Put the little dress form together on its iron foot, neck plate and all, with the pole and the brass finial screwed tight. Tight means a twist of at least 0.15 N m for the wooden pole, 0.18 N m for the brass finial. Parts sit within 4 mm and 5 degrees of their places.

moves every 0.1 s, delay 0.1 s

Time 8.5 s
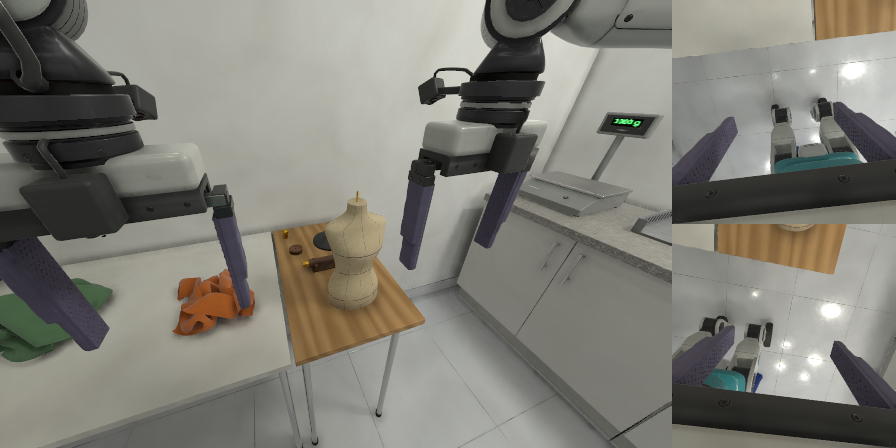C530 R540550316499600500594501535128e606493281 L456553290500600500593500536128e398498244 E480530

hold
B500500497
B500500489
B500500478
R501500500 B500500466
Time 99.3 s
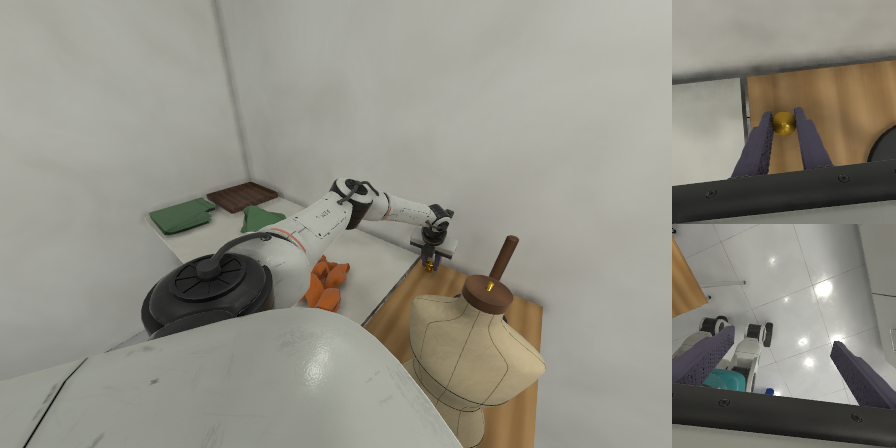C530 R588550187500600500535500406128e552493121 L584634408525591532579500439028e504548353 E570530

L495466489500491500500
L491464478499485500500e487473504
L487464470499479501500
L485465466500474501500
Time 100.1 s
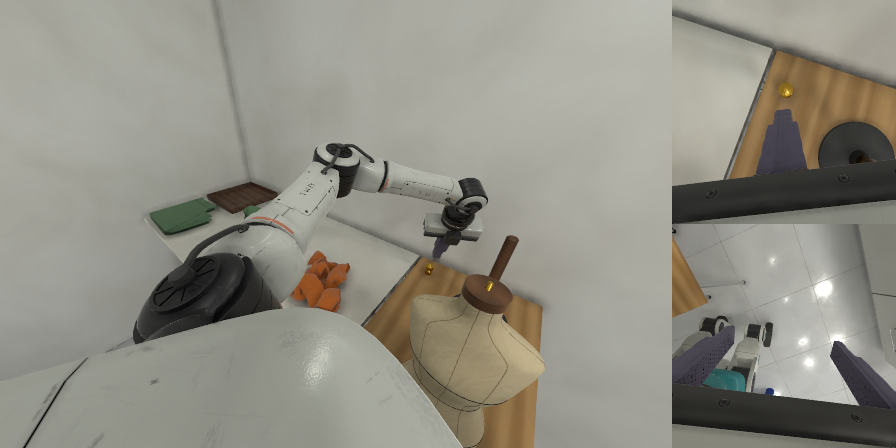C530 R588551187500600501535501406128e552493122 L577609391509591540598499479000e498532356 E570530

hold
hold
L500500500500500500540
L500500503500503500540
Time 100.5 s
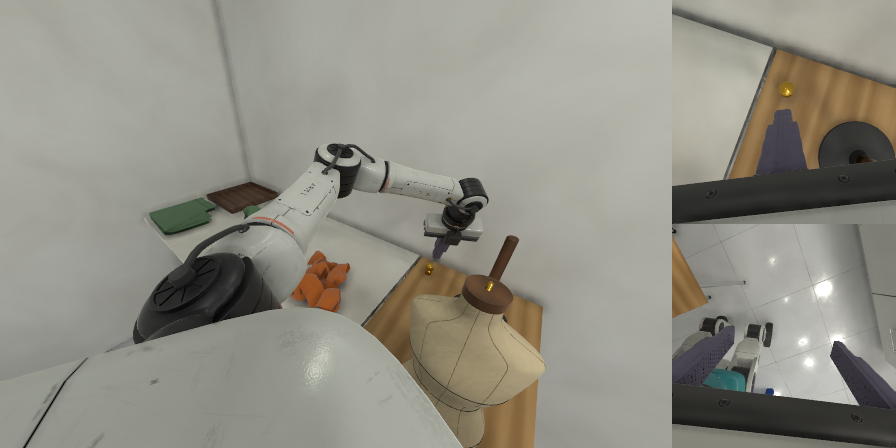C530 R588550187500600501535501406128e552493121 L577610391509591540598499479000e498532355 E570530

L499501506500507500540
L499504510499513500540
L500509514499520500540
L502515516500524500526
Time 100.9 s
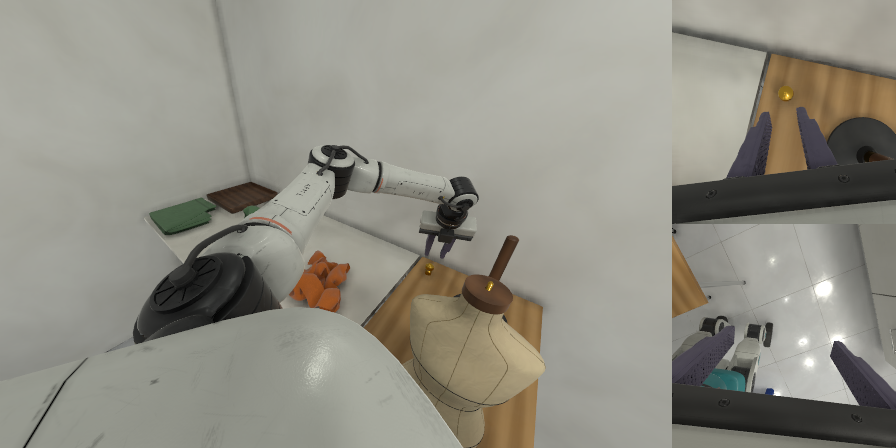C530 R588550187500600501535501406128e552493121 L577611394515592537593500464045e495533356 E570530

L504519515501523500500
L506522512501516500500
L506523509501508499500
L506518506
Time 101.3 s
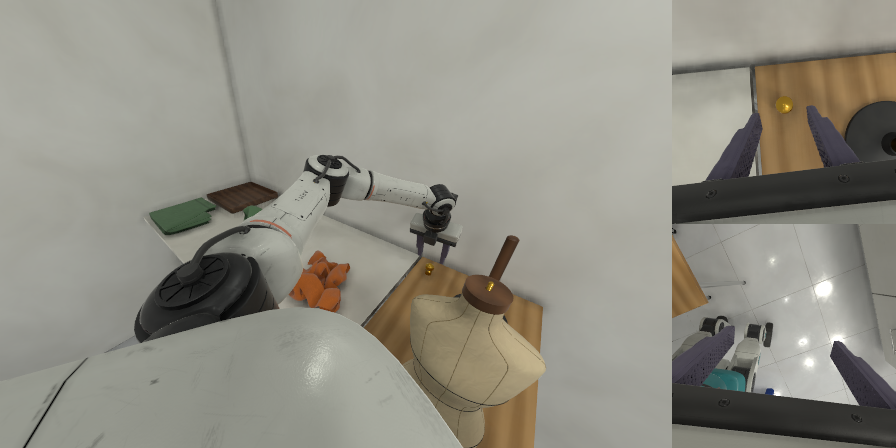C530 R588550187500600501535501406128e552493121 L579620400524592532579500439060e493537357 E570530

L504512504500500500500
L502506501
L500502500
hold
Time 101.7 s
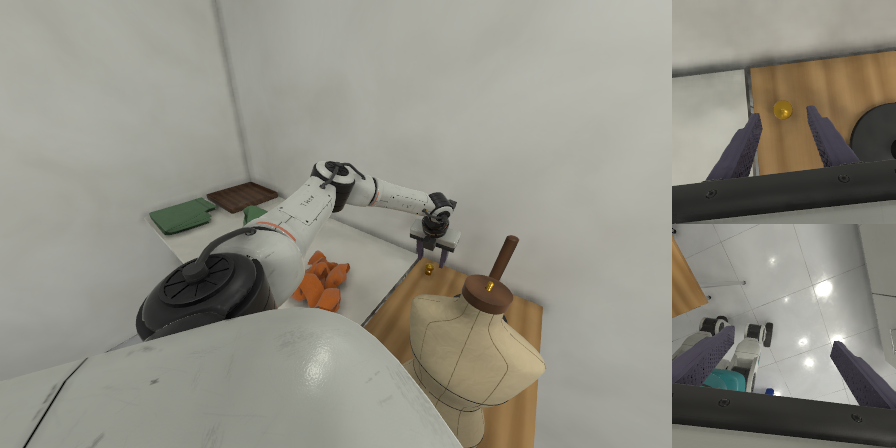C530 R588550187500600501535501406128e552493121 L580625402525591532579500438060e496540357 E570530

hold
L501506503
L503513505
L505517506
L505518506
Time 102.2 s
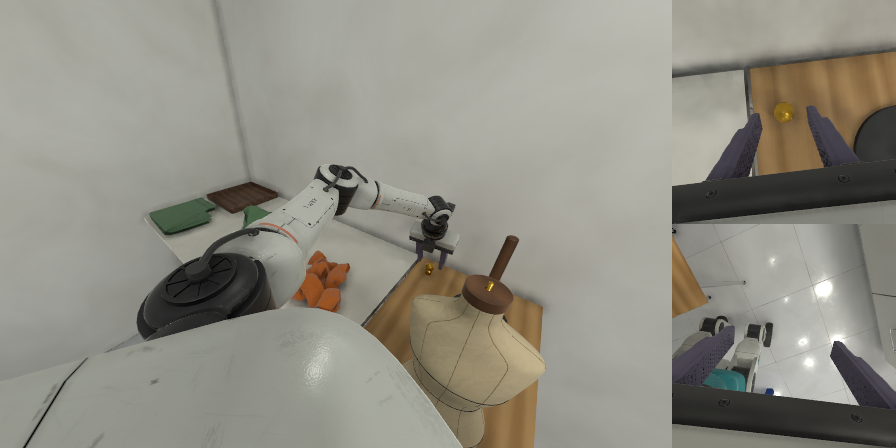C530 R588550187500600501535500406128e552493121 L581628403525592532579500438060e497542356 E570530

L504516506
L503512504
L502509503
L502507502
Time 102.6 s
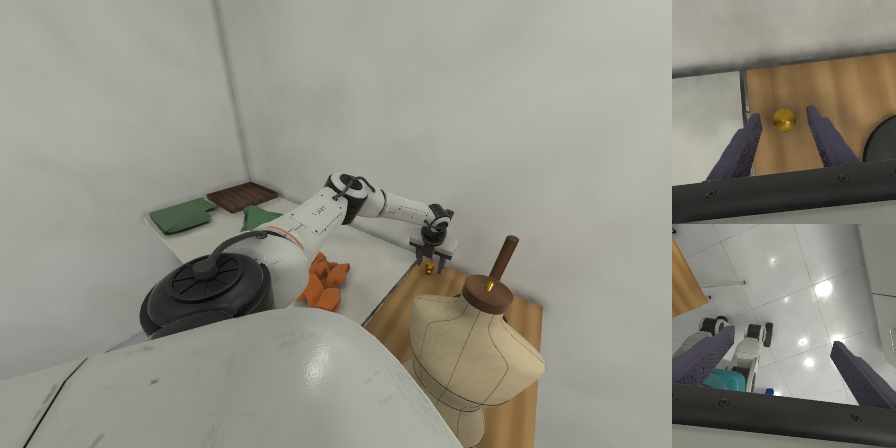C530 R588550187500600501535500406128e552493121 L583635405525592532579500438060e502546355 E570530

L502505502
L501504502
hold
hold
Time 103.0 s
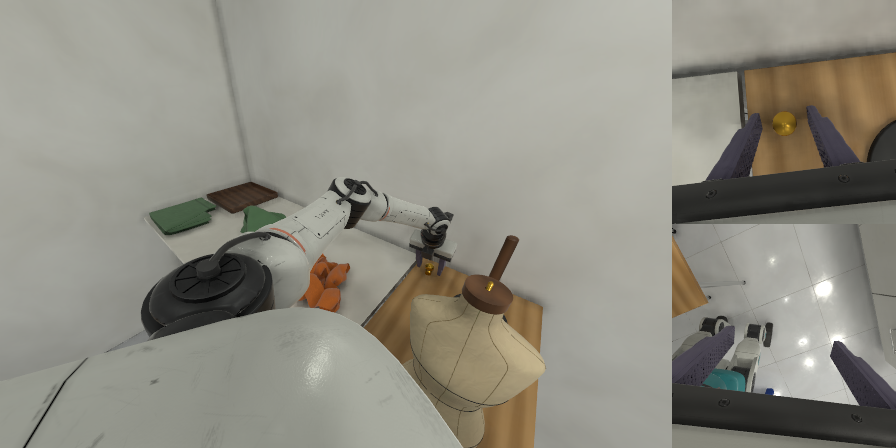C530 R588550187500600501535500406128e552493121 L583637406525591532579500438060e503548354 E570530

hold
L500500500500500500460
L500500500500500500460
L500500500500500500460
L500500500500500500460
L500500500500500500465
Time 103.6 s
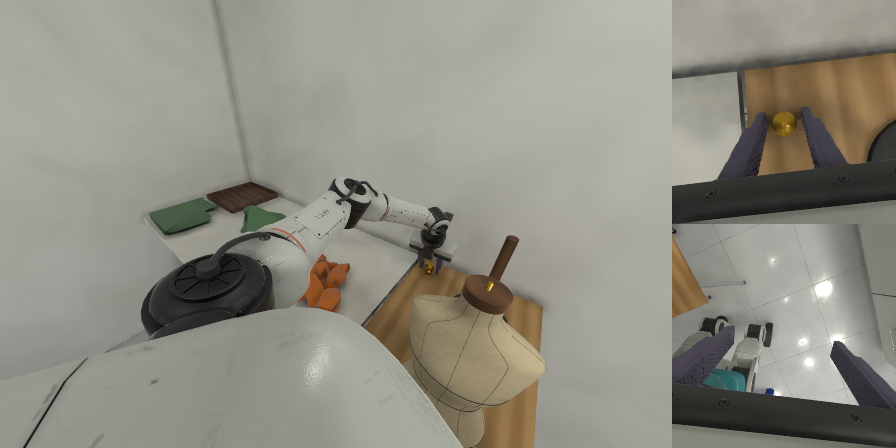C530 R588550187500600501535501406128e552493121 L583637406525591532579500438035e503548354 E570530

hold
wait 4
L500493500
L500484500
L499474497500497500500
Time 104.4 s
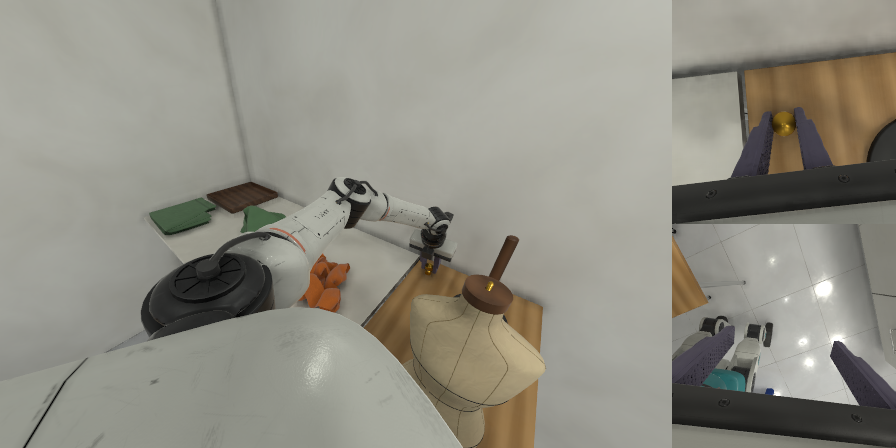C530 R588550187500600500535500406128e552493121 L583636406525591532579500438028e503547354 E570530

Re500500500 L496466491500492500500e490478504
L491462480500485500500e489473504
L487461469500479500500
L485461463499473500500
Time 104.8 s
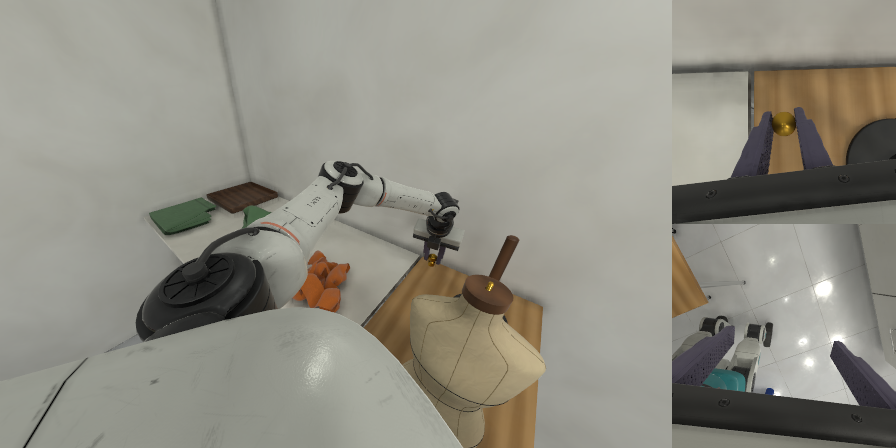C530 R588550187500600500535500406128e552493121 L581622401521591535586500449028e499538356 E570530

L483463462499467501500
L483465460499463501500
L482465458499460501500
L481465457499457501500
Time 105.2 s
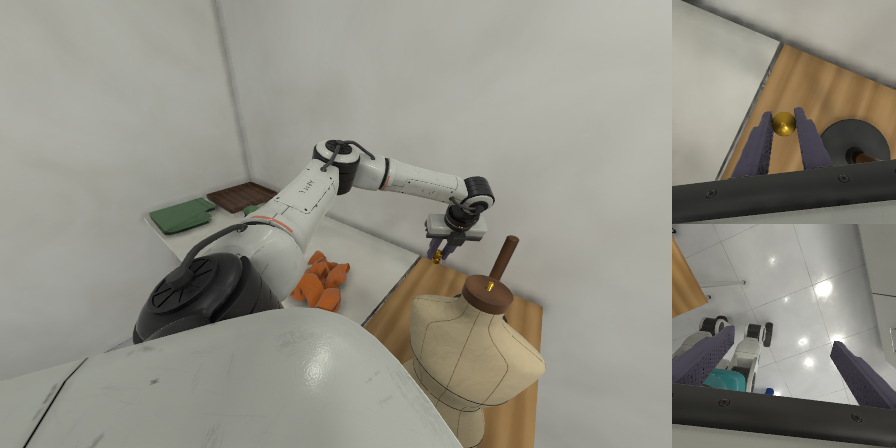C530 R588550187500600500535500406128e552493121 L574605385503591541600499494028e499529355 E570530

L481465456500454501500e523481485
L482465455500453501500e522481484
L482464455499452501500
L483465454499452500500e514483487
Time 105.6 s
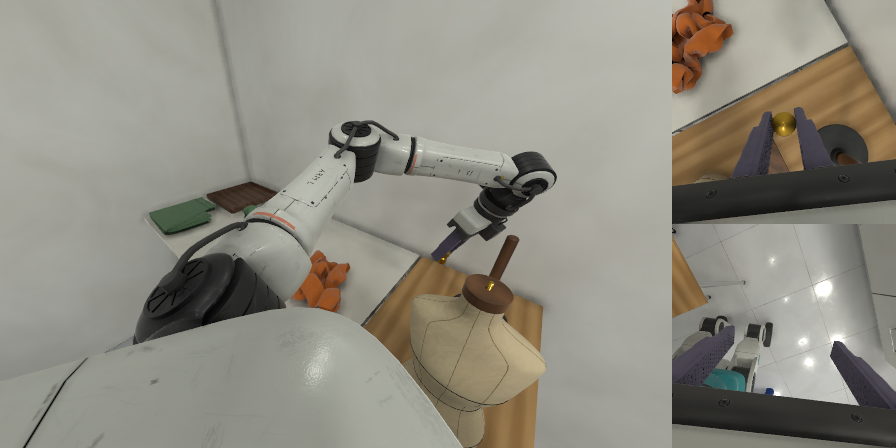C530 R588550187500600500535500406128e552493121 L566590366477591533581499559028e507521349 E570530

L484466453499452500500e509479487
L485465452499452501500e503480490
L485464452499453501500e496478492
L486464452499455501500e489478495
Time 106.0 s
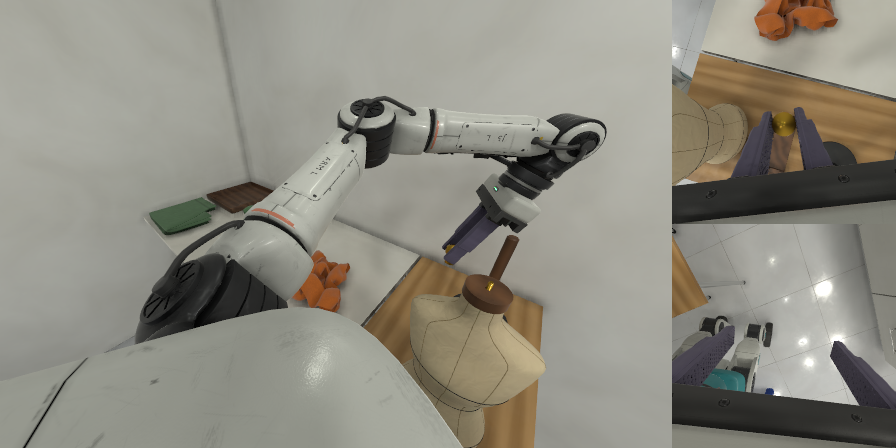C530 R588550187500600500535500406128e552493121 L559574345461592509521499598028e510513344 E570530

L487464452499457500500e484482499
L488464453499460500500e481484500
L489464453498464501500e479485500
L489465454498469501500e480484498
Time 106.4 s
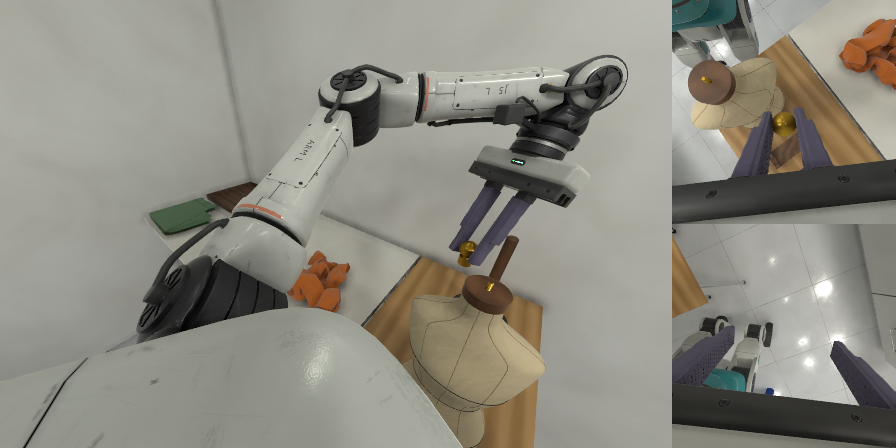C530 R588550187500600500535501406128e552493121 L553559325464592484457499590028e503504343 E570530

L490467457499474500500
L491474462499481500500
L492482470499487501500
L496495482498493501500
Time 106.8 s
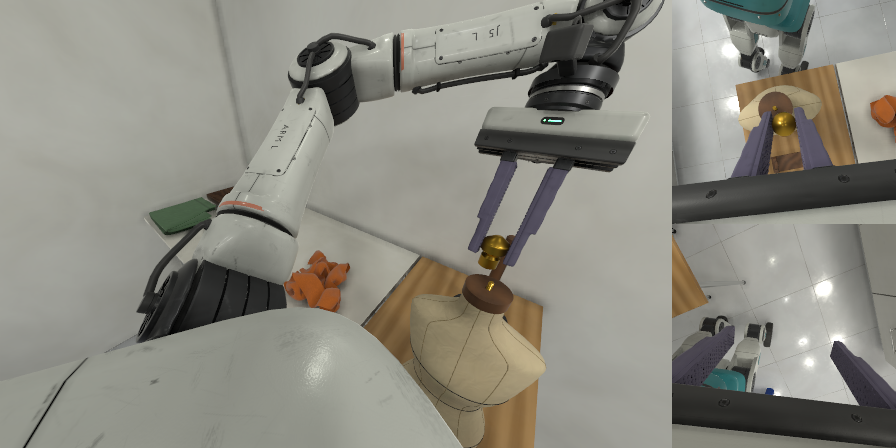C530 R588550187500600501535501406128e553493122 L549545306474592471426500567028e495497342 E570530

L499505492499497500500
L500506498
hold
hold
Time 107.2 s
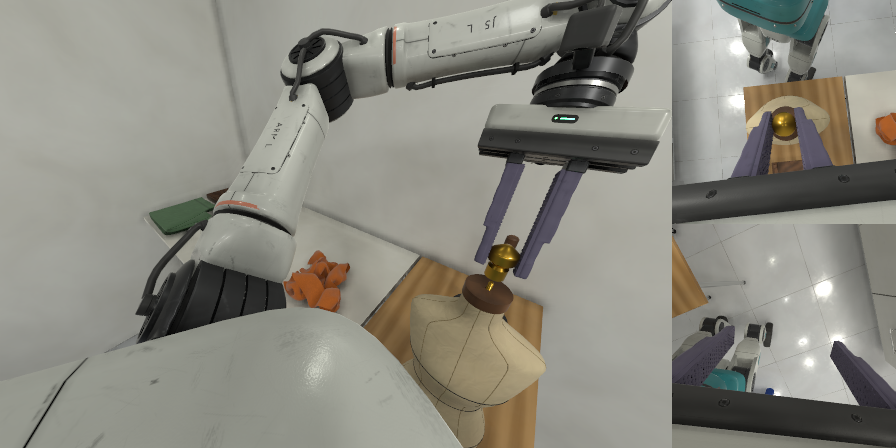C530 R588550187500600500535500406128e552493121 L548545301475592468421500561028e493497342 E570530

L501500500
L501502500
L500504500
L500505500
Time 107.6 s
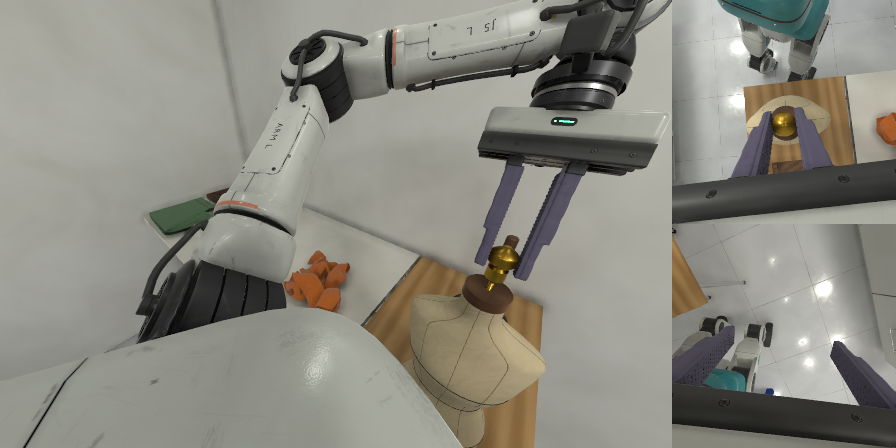C530 R588550187500600501535500406128e552493121 L548546301475592468421500561028e493497342 E570530

L500504500499500500500
L500504500
L500505500
L500500500
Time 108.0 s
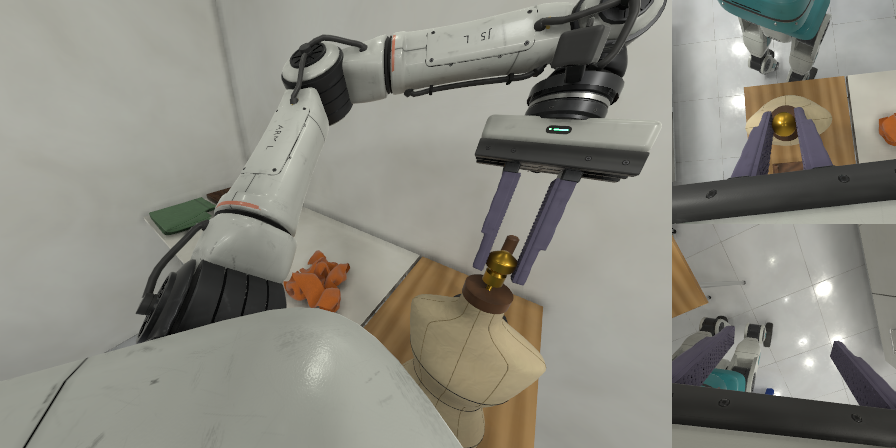C530 R588550187500600501535501406128e552493121 L548547302475591467421501561028e493498343 E570530

hold
hold
hold
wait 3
L499502500501500500500
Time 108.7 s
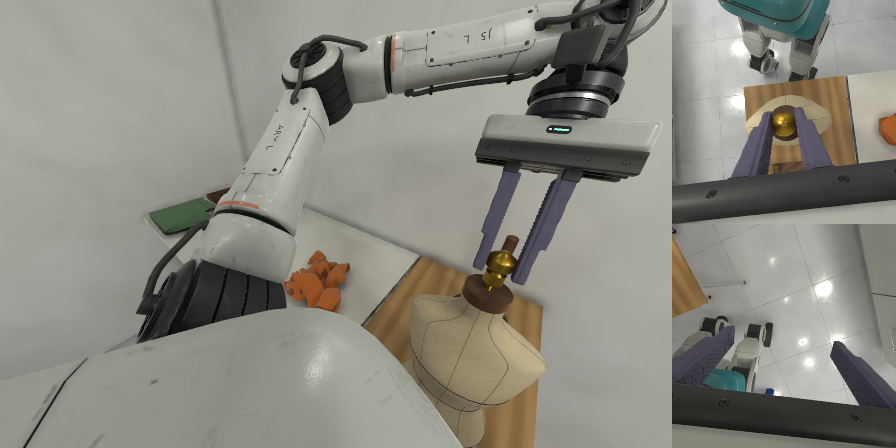C530 R588550187500600501535501406128e552493121 L548547302475591468421501561028e493498343 E570530

L499504500
L499506500
L500500500
hold
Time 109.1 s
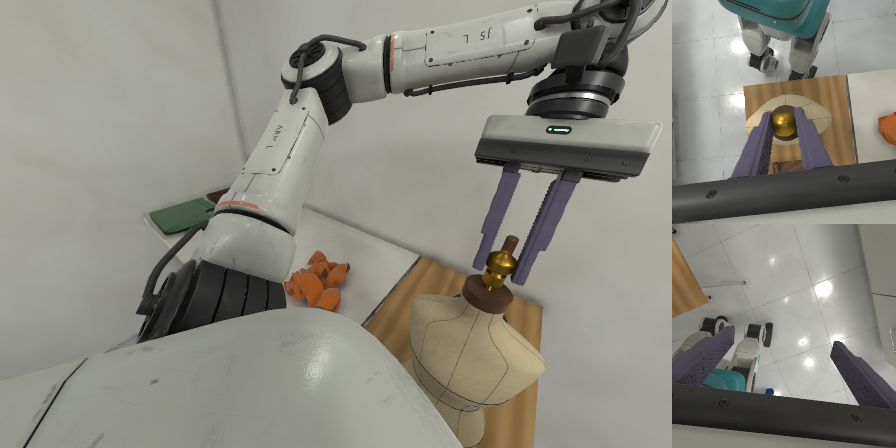C530 R588550187500600501535501406128e553493122 L548547302476592468421500561028e493498343 E570530

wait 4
L499499500
L499498500
L499498499
L499498499
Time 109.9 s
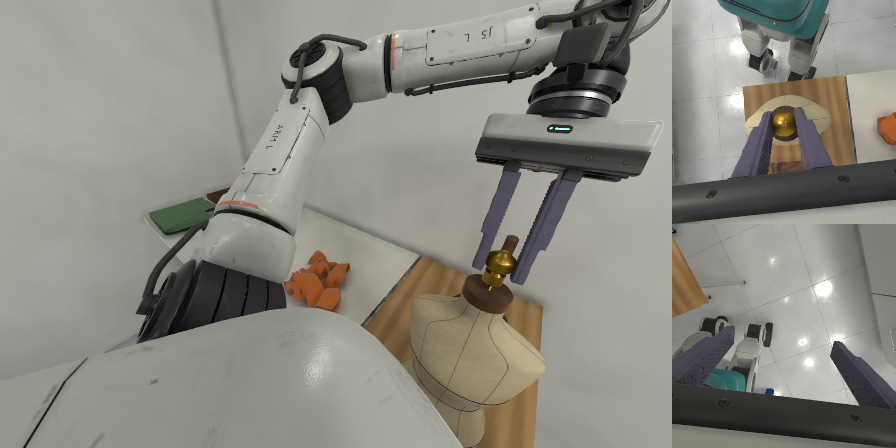C530 R588550187500600501535501406128e552493121 L548547301475592468421500561028e493498343 E570530

hold
hold
hold
L500501500
L500503500
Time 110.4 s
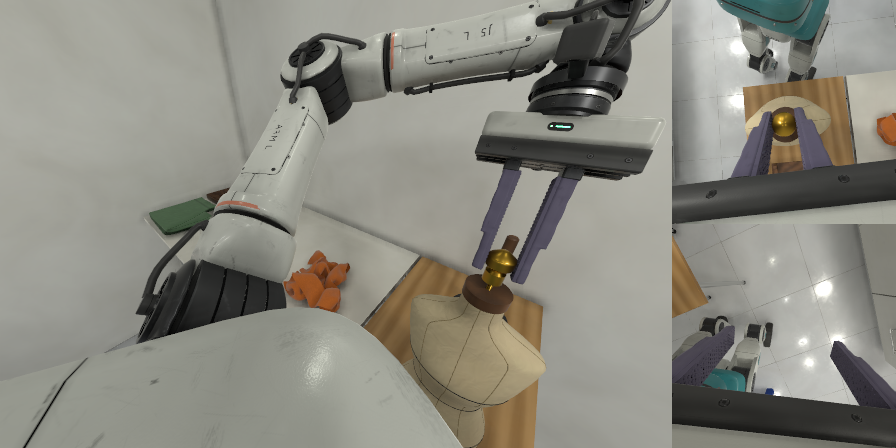C530 R588550187500600501535500406128e552493121 L547547301475592468421500561028e493497343 E570530

L500505500
L500505500
L500505500
L500505500
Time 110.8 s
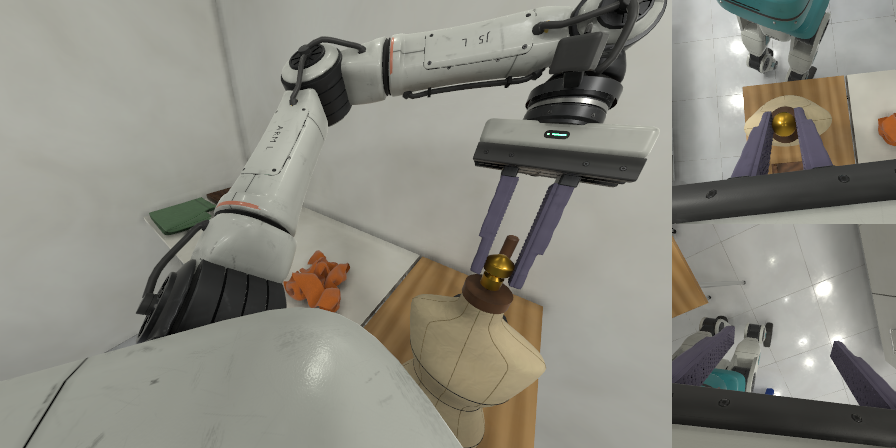C530 R588550187500600501535500406128e552493121 L547549301475592468421500561028e493498343 E570530

L500504500
L500500500
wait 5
L499500500500500500513
hold
hold
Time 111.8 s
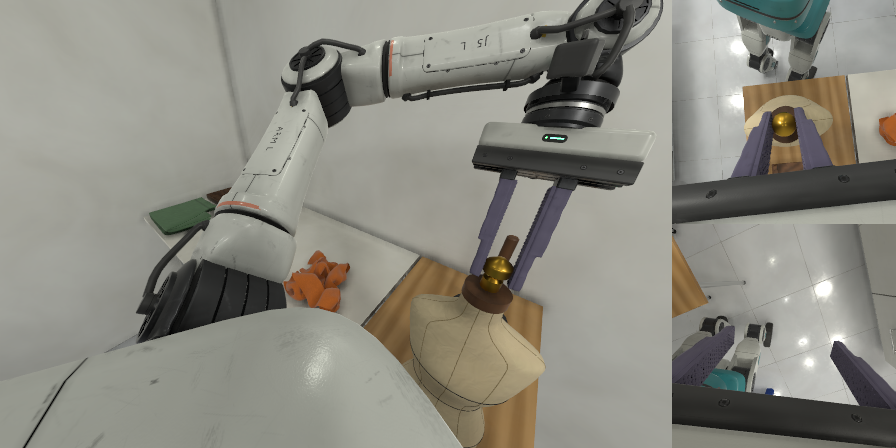C530 R588550187500600501535501406128e552493121 L547549301476592468421500561028e493499344 E570530

hold
L500500500
hold
hold
L500500500502500499500
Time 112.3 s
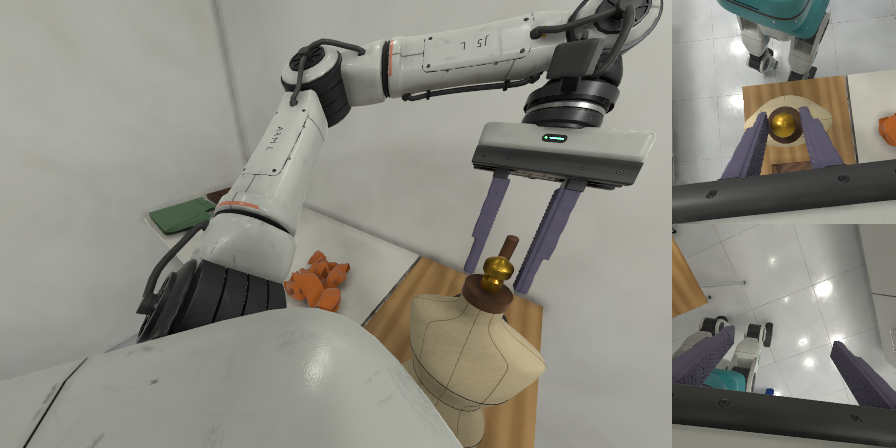C530 R588550187500600501535501406128e552493121 L547549301475592468421500561041e493499344 E570530

L501501501505500497500
L501501502509500493500
L501500502512500490500
L502500502515488491500
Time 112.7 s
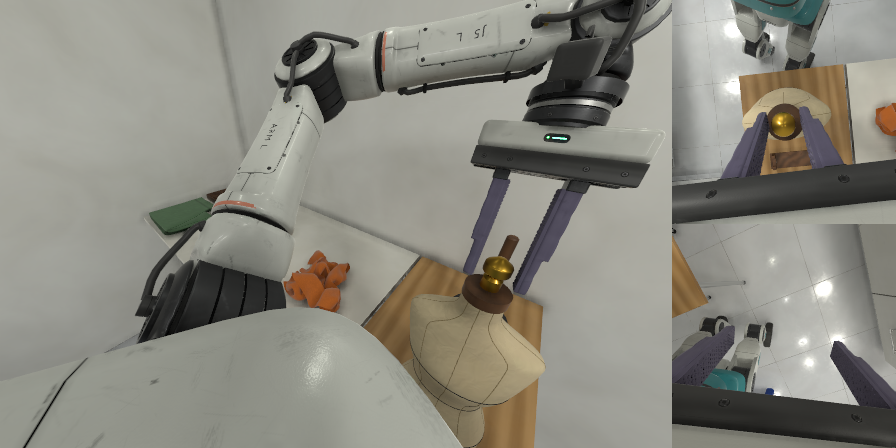C530 R588550187500600501535501406128e552493121 L548550302482596478421500561041e491497343 E570530

L502501503517471493500e486487493
L502500502515462494500e491493497
L501499502511460495500e495497499
L501500502506460497500e497499499
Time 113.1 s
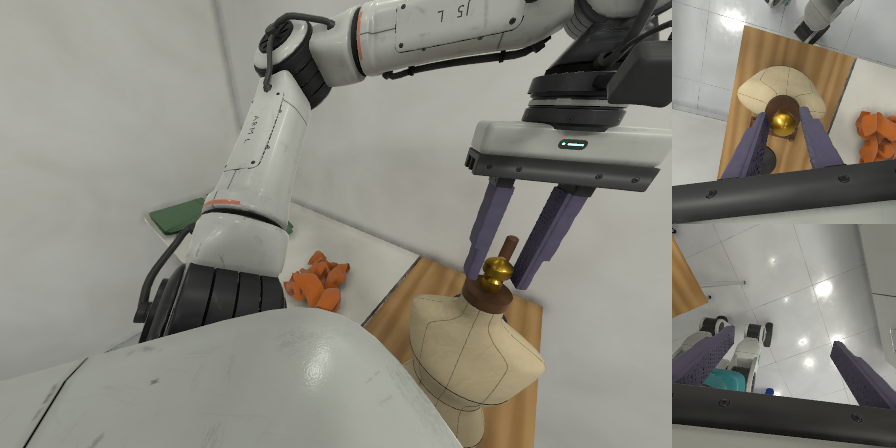C530 R588550187500600501535501406128e552493122 L548550303498600497402498521041e485493341 E570530

L501500500502460499500e499500499
L500500499500460500500
L500500500500460500460
L500500500500470500500
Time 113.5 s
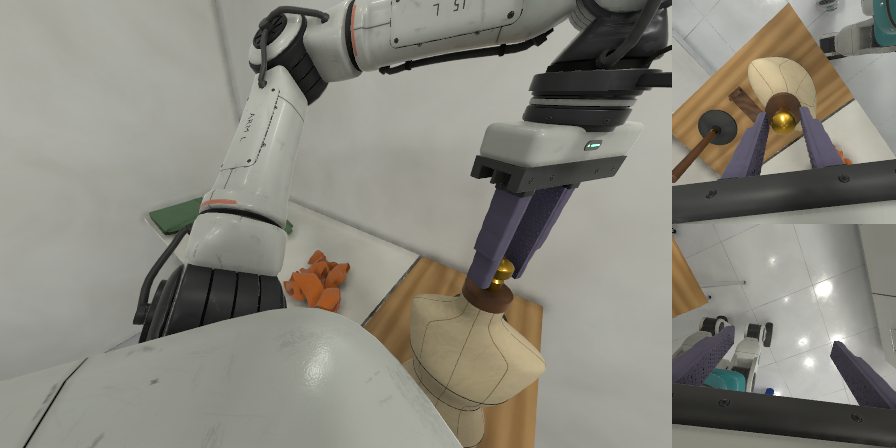C530 R588550187500600501535501406128e552493121 L549549303500600500408500460041e484492340 E570530

L500500500500484500500
L500500500500493500500
hold
hold
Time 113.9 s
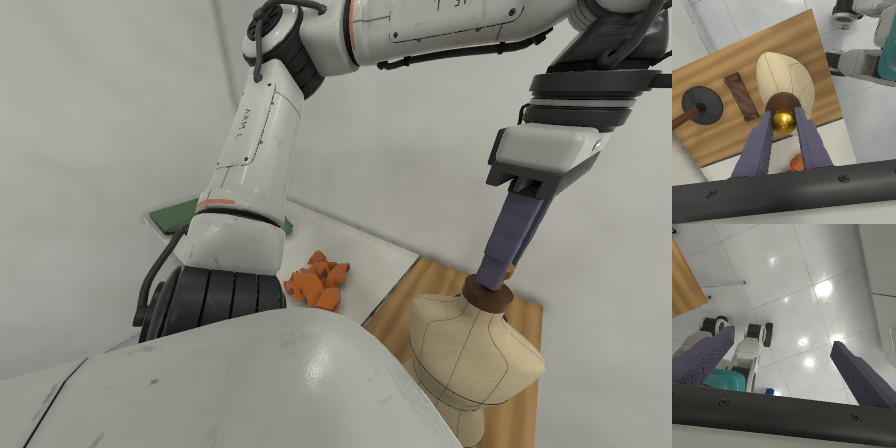C530 R588550187500600501535500406128e552493121 L549549303500600501420500440029e483490339 E570530

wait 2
L499500500499524501500
L499500500499548501500
L500500500500555501500e507511509
L500500500500555501500
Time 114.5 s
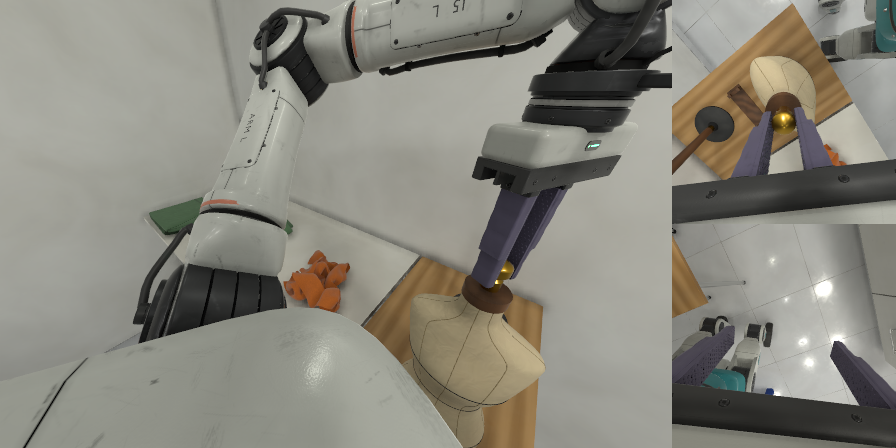C530 R588550187500600501535500406128e552493121 L549549303500600500404500473028e485493341 E570530

L500500500500555501500
L500500500499555501500e507511506
L499500500500555501500
L499500500500555501500
